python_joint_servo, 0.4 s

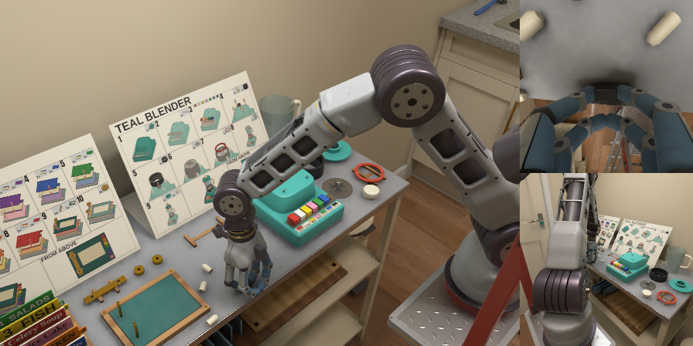R joints -46 35 102 9 52 122, 654 396 19, -19 -3 -98, 14 -99 0, 20, tips 18 -18 146, 18 18 146, -18 5 142, -18 -6 142. Torso joints 314. Base. Camera 139 881 924, 56 -54 -63, -68 -73 2
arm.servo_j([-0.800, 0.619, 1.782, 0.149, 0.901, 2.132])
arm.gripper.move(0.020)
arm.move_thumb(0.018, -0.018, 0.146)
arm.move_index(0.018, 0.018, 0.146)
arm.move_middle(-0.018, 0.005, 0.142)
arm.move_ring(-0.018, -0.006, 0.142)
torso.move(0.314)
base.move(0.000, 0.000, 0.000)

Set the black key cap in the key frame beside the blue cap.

arm.servo_j([-0.799, 0.598, 1.778, 0.144, 0.928, 2.128])
arm.gripper.move(0.005)
arm.move_thumb(0.018, -0.004, 0.141)
arm.move_index(0.018, -0.002, 0.139)
arm.move_middle(-0.018, -0.002, 0.139)
arm.move_ring(-0.018, 0.002, 0.139)
